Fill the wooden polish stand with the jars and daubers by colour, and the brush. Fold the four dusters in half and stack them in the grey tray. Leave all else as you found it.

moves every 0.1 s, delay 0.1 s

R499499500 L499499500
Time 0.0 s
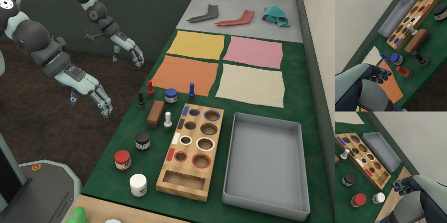C540 R451606392500600500596500472080t513490603i518589604m503589605r489590602e368535370 L462632482500600500404500529081t513510603i518411604m503411605r489410602e397530483

R499497500 L499496500
R499490500e501492500 L499489500e501492500
R498481500e501483500 L499481500e501483499
R498474500e501478500 L498475500e501478499
R498474500e501478501 L498474500e500478500
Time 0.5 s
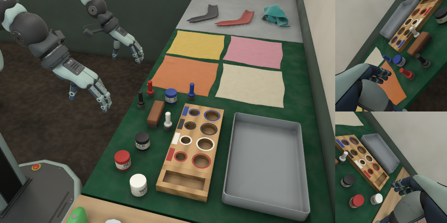C540 R451599392500600500596500472080t513490603i518589604m503589605r489590602e368528370 L462625482500600500404500529081t513510603i518411604m503411605r489410602e396523482

R499476500e501479501 L499476500e501479500
R499482500e503481500 L500482500e504482500
R499491500e504488499 L499491500e506489500
hold
hold
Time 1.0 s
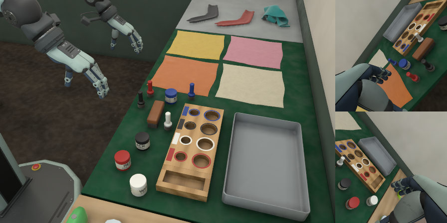C540 R451591392500600500596500472080t513490603i518589604m503589605r489590602e368520370 L462618482500600500404500529081t513510603i518411604m503411605r489410602e397515483

hold
hold
hold
B504502500
B513506500
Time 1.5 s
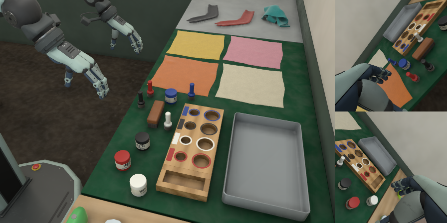C540 R451591392500600500596500472080t513490603i518589604m503589605r489590602e368520370 L462618482500600500404500529081t513510603i518411604m503411605r489410602e397515483

R501500500 L501500500 B524510500
B534514500
B542518499
B547520499
B549521500
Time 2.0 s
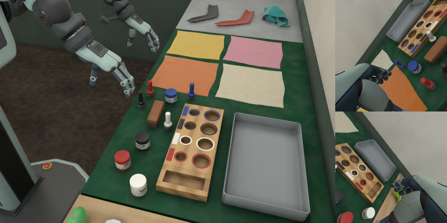C540 R469591393500600500596500471080t513490603i518589604m503589605r489590602e383520372 L480618484500600500405500530081t513510603i518411604m503411605r489410602e412516484

B548521500
B546520499
B540517499
B532513500
B521509500
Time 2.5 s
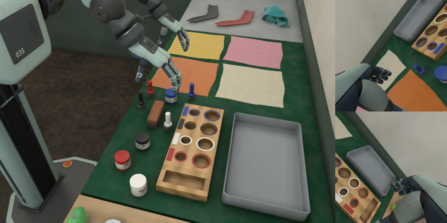C540 R495591396500600500596500471080t513490603i518589604m503589605r489590602e409520375 L506618487500600500405500530081t513510603i518411604m503411605r489410602e438515487

B511505500
hold
hold
hold
hold
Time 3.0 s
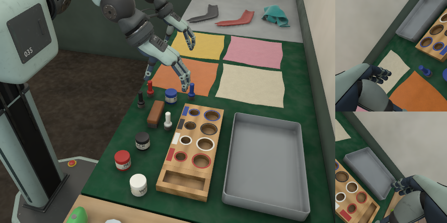C540 R498591397500600500596500471080t513490603i518589604m503589605r489590602e415520375 L509617487500600500405500530081t513510603i518411604m503411605r489410602e444515488

hold
hold
hold
hold
hold
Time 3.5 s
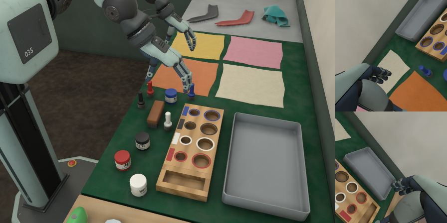C540 R499591397500600500596500471080t513490603i518589604m503589605r489590602e416520375 L510618487500600500405500530081t513510603i518411604m503411605r489410602e444515488

hold
hold
Rr500497501
Ri501500500m501500500r500480499
Ri502500500r501451484
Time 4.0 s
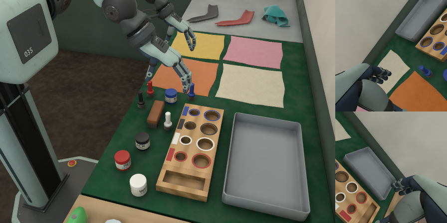C540 R499591397500600500596500471080t513490603i518589604m503589605r489588603e416520375 L510618487500600500405500530081t513510603i518411604m503411605r489410602e444515488

Rm502500500r502449462
Rr502466457
hold
hold
Rr500500495
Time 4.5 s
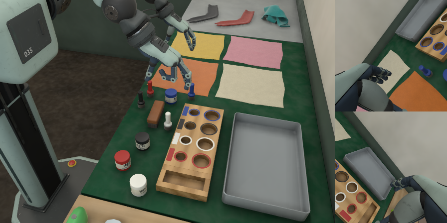C540 R498591397500600500596500471080t513489603i520589604m505589605r491534560e416520375 L510618487500600500405500530081t513510603i518411604m503411605r489410602e444515488

Rr500500497
Lr500503501
Li501500500m501500500r500520500
Li502500500r501549484
Lm502500500r502552463
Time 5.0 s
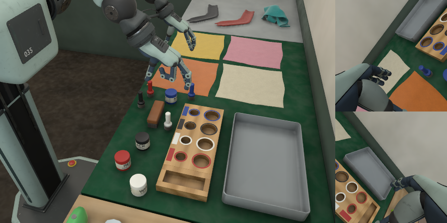C540 R498591397500600500596500471080t513489603i520589604m505589605r491534556e416520375 L510618487500600500405500530081t513510603i519411604m504411605r489432602e444515488

Lr502535457
hold
hold
Lr500500495
R498501500t500502501i500495501m500498500 Lr500499496
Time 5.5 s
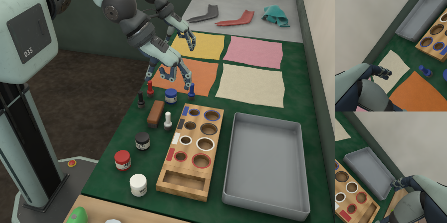C540 R498591397500600500596500471080t513489603i520589604m505589605r491534556e416520375 L510618487500600500405500530081t513511603i520411604m505411605r491467559e444515488

R494505499t500505501i500492501m500495500
R490510498
R486515496t500504501i500495500m500495500
R482520495t500505500m500495500
R477526494t500503500i500499500m500499500
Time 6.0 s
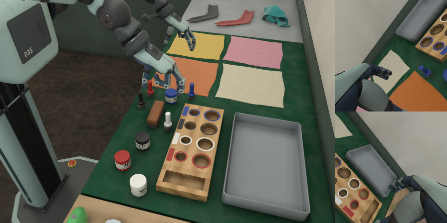C540 R494596396500600500596500471075t513495604i520580605m505584605r491534556e415521373 L510618487500600500405500530081t513511603i520411604m505411605r491466556e444515488

R473531494t500514502i500494501m500494501r500500498
R471534494t500501500i501500500m500498500r500500499
R470536493t500508501i500497500m500496500
R469537492t500494499i500503500m500501500r500500501
R468538493t500497499i500502500m500501500
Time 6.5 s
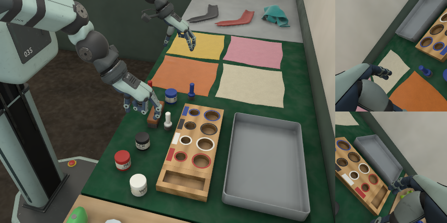C540 R480614392500600500596500471062t513503605i520577606m505579605r491534555e414524366 L510618487500600500405500530081t513511603i520411604m505411605r491466556e444515488

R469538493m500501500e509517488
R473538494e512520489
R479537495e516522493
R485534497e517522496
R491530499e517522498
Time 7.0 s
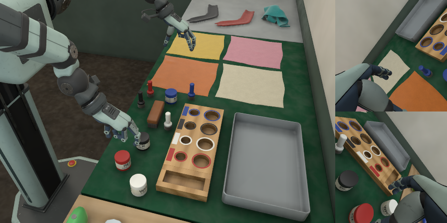C540 R467634389500600500596500471067t513499604i520579606m505580606r491534556e419532361 L510617487500600500405500530081t513511603i520411604m505411605r491466556e444515488

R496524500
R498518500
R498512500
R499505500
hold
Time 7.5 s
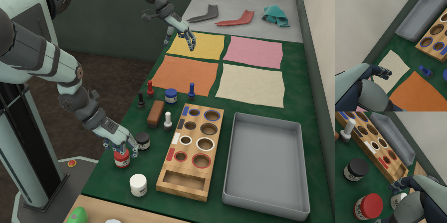C540 R465645389500600500596500471067t513499604i520579606m505580606r491534556e425541360 L510618487500600500405500530081t513511603i520411604m505411605r491466556e445515488

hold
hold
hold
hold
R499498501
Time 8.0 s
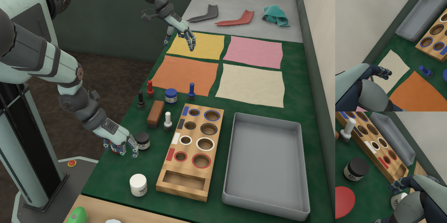C540 R465645389500600500596500471067t513499604i520579606m505580606r491534556e425541360 L510618487500600500405500530081t513511603i520411604m505411605r491466556e444515488

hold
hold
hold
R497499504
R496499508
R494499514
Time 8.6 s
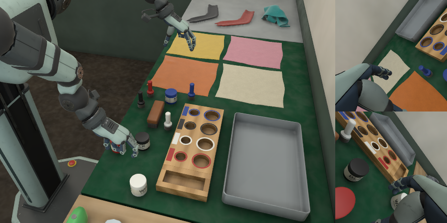C540 R465645389500600500596500471067t513499604i520579606m505580606r491534556e426541361 L510618487500600500405500530081t513511603i520411604m505411605r491466556e444515488

R493499519
R491498524
R490499528
R490504526
R492509521
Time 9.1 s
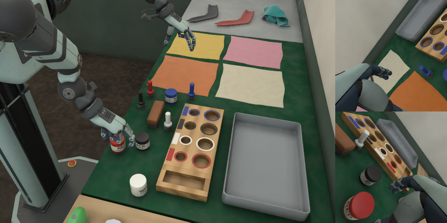C540 R462644400500600500596500471067t513499604i520579606m505580606r491534556e432539374 L510618487500600500405500530081t513511603i520411604m505411605r491466556e444515488

R495514512
R498516504
R499514499
R499510499
hold
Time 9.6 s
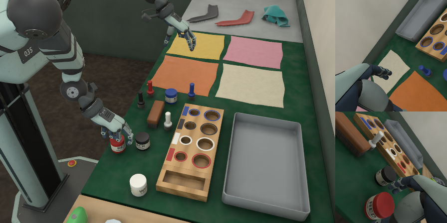C540 R460651406500600500596500471068t513499604i520579606m505580606r491534556e438545383 L510618487500600500405500530081t513511603i520411604m505411605r491466556e445515488

hold
hold
Rt500504500i500498500m500497500
Rt500505500i500496500m500495500
Rt500505500
Rt500505500i500496500m500495500
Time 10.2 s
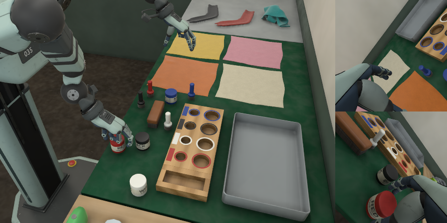C540 R460652406500600500596500471063t513502604i520578606m505577606r491534556e439546383 L510618487500600500405500530081t513511603i520411604m505411605r491466556e444515488

R498500500t500505500i500497500m500495500
Rt500505500i500496500m500495500
Rt500505500m500495500
Rt500505500i500496500m500495500
Rt500504500i500496500m500495500
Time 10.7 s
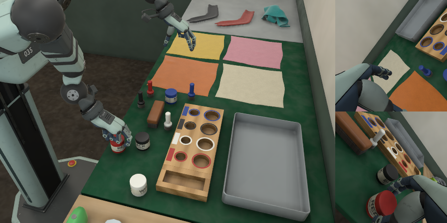C540 R460652405500600500596500471048t513509604i520572606m505569606r491534556e439546383 L510618487500600500405500530081t513511603i520411604m505411605r491466556e444515488

Rt500504500i500496500m500495500
Rt500504500i500496500m500494500
Ri500495500m500499500
Rt500499500i500495500
Ri500498500
Rt500506499i500498499m500495498r500500499
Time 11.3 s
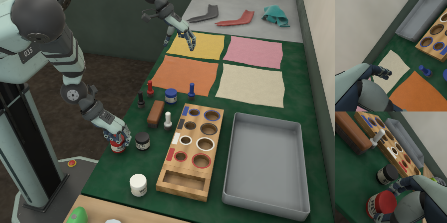C540 R460652405500600500596500471041t513512605i520566606m505566606r491534556e439546383 L510618487500600500405500530081t513511603i520411604m505411605r491466556e444515488

Rt501515498i499495499m500492498r500500497
Rt501519497i499492499m500490498
R499499500m500491498
R499498500t501518497i499491499m500490498r500500498
R499494500r500500498
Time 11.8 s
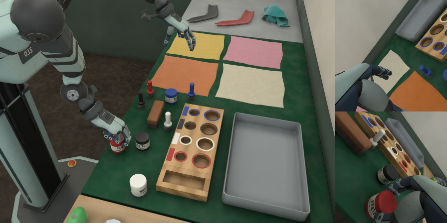C540 R460652406500600500596500471038t513514604i520565606m505564605r491534553e439546383 L510618487500600500405500530081t513511603i520411604m505411605r491466556e444515488

R499487500r500500498
R499480500
R499473500r500500498e486480491
R503467499
R510466496
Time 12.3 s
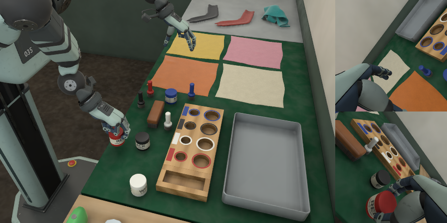C540 R460641405500600500596500471038t513514605i520564606m505564606r491534550e432536380 L510618487500600500405500530081t513511603i520411604m505411605r491466556e444515488

R524475492500498500500t501518496r500501498
R537486489500496500500
R545495486500495500500
R547500486500496500500
R546502486500496500500r500501499
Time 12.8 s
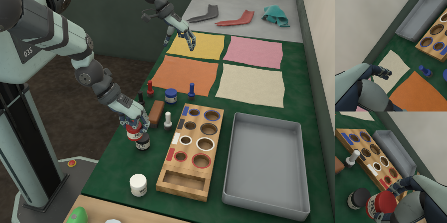C540 R477634400500600500597500476038t513514604i520564606m505564606r491535548e427534370 L510618487500600500405500530081t513511603i520411604m505411605r491466556e444515488

R544501487500496500500
R545500487500496499500e509518496
R545501487500496499500e511519500
R545501486500496499500e513520504
R545502487500496499500
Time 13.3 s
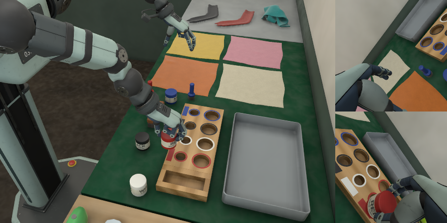C540 R502635393499600500599501483038t513514604i520564606m505564606r491536547e431542368 L510618487500600500405500530081t513511603i520411604m505411605r491466556e444515488

R541505488500496499500
R534509490500497499500
R525513493
R517516495
R509514497
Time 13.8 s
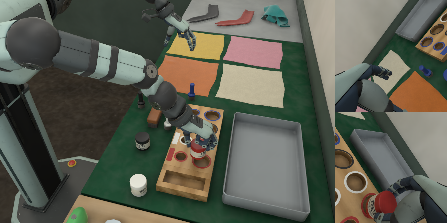C540 R521640388500600500599500488038t513514604i520564606m505564606r491536547e438553372 L510618487500600500405500530081t513511603i520411604m505411605r491466556e444515488

R504510498
R501505499
hold
hold
hold
hold
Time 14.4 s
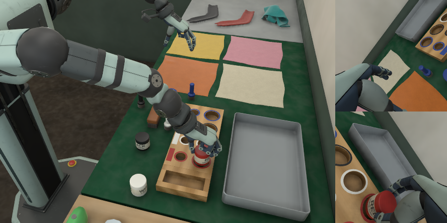C540 R523645387500600500599500488038t513514604i520564606m505564606r491536547e440559374 L510618487500600500405500530081t513511603i520411604m505411605r491466556e444515488

R499500501
R499501501
R499504501
R499505500
R498507500
R498507500
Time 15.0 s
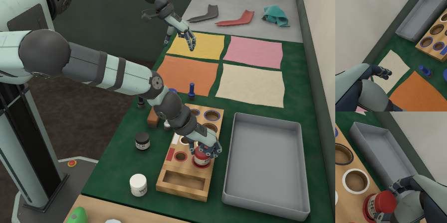C540 R523647387500600500599500488038t513514604i520564606m505564606r491536547e440560374 L510618487500600500405500530081t513511603i520411604m505411605r491466556e444515488

R498506500
R499505499
R499504499
hold
R498501500500499500500
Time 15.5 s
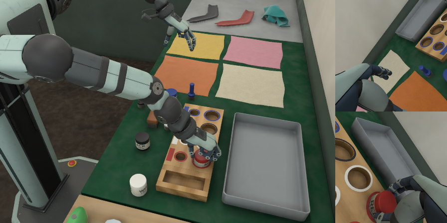C540 R523650387500600500599500488038t513514604i520564606m505564606r491536547e441562375 L510618487500600500405500530081t513511603i520411604m505411605r491466556e444515488

hold
R498500500
hold
Rt500513498i500494499m500493498
Rt500505500i500498500m500498500
Rt500499500i500501500m500501500
hold
Rt500499500i500501500m500501500
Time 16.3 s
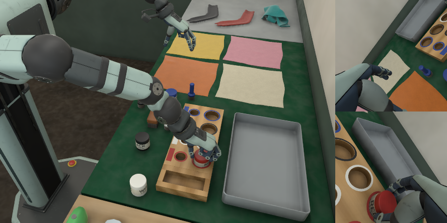C540 R523650387500600500599500489040t513512605i520566606m505565606r491536547e441563374 L510618487500600500405500530081t513511603i520411604m505411605r491466556e444515488

Ri500501500m500501500
Rt500497500i500503500m500503500
Rt500494500i499507500m500507500r500499502
Rt500492500i500509500m500509500r500499504
Rt500492500i500508500m500508500r500499504
Rr500499505
R499499500r500499505
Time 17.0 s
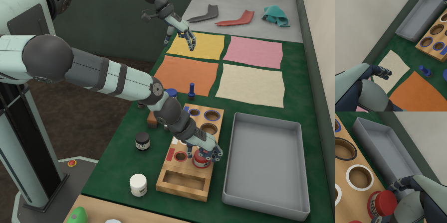C540 R523650387500600500599500489058t513504605i520575606m505575606r491535550e441563374 L510618487500600500405500530081t513511603i520411604m505411605r491466556e444515488

hold
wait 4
R498499500
hold
hold
R499494500
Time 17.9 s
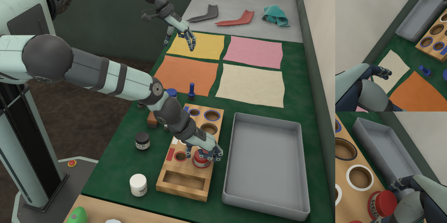C540 R523650387500600500599500489062t513502605i520577606m505576606r491534555e441563374 L510618487500600500405500530081t513511603i520411604m505411605r491466556e444515488

R499488500
R498482500
R497477499
R493473497500501500500
R487473494500502500500t500498500i500502500m500503500
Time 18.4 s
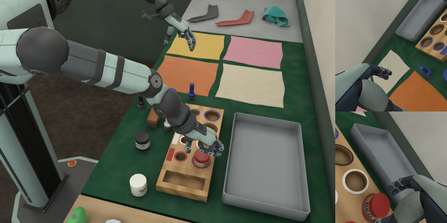C540 R523644387500600500599500489062t513502605i520577606m505577606r491534555e440558374 L510618487500600500405500530081t513511603i520411604m505411605r491466556e444515488

R475482489500503500500t500497500i500503500
R464493484500504500500e482484475
R458498481500504501500e480487472
R457500481500504501500e479489474
R458501482500505500500e478490476
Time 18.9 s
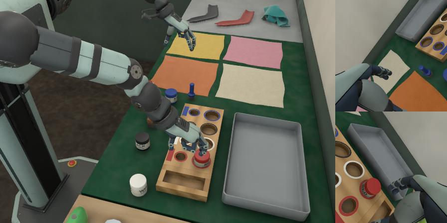C540 R509636381500600500599500483068t513499605i520580606m505579606r491534555e431547364 L510618487500600500405500530081t513511603i520411604m505411605r491466556e444515488

R458501482500505500500
R459500483500505500500
R460501483500504501500
R464503484500504501500
R470506487500504500500
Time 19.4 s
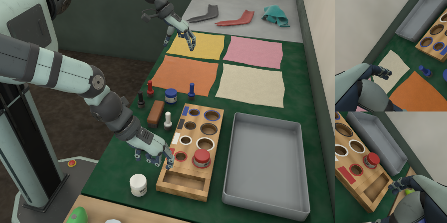C540 R487637371500600500597500475068t513499605i520580606m505579606r491534555e418542351 L510618487500600500405500530081t513511603i520411604m505411605r491466556e444515488

R480512492
R488516496
R495515498
R498511500
hold
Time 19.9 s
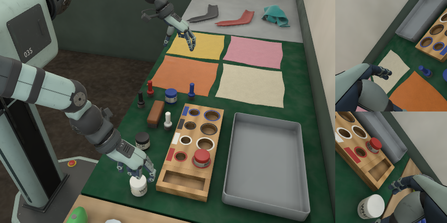C540 R478643367500600500596500471068t513499605i520580606m505579606r491534555e414544346 L510618487500600500405500530081t513511603i520411604m505411605r491466556e444515488

hold
R499499501
hold
hold
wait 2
R500499501
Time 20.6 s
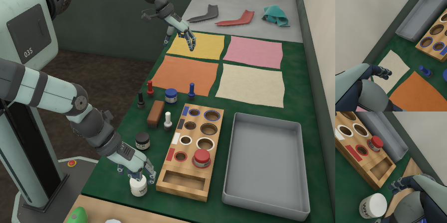C540 R478645367500600500596500471068t513499605i520580606m505579606r491534555e415545346 L510618487500600500405500530081t513511603i520411604m505411605r491466556e444515488

hold
hold
hold
R499502500500503500500t500503500i500498500m500497500
R499505501500505500500t500504500i500497500
R500508501499508500500i500497500
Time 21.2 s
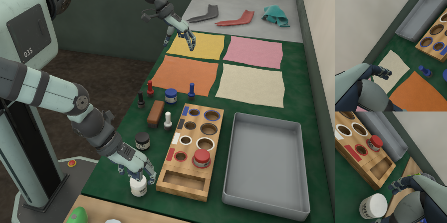C540 R478645367500600500595500469066t513500605i520579606m505578606r491534555e415545347 L510617487500600500405500530081t513511603i520411604m505411605r491466556e444515488

R500510501499510500500i499500500
R500511501500511500500t500508500i500497500m500496499r500500499
R500511501500511500500t500501500i500499500m500499500r500500501
R499508500500508500500t500505500i500498500m500498500r500501500
R499505500500505500500t500497500m500501500r500500501
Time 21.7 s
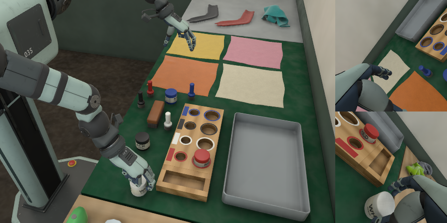C540 R479651368500600500588500452057t513506605i520576606m505575605r491534555e423548352 L510618487500600500405500530081t513511603i520411604m505411605r491466556e444515488

R499502500500503500500
hold
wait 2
Rt500502500i500498500m500496500
Rt500504500i500497500m500495500
Rm500495500
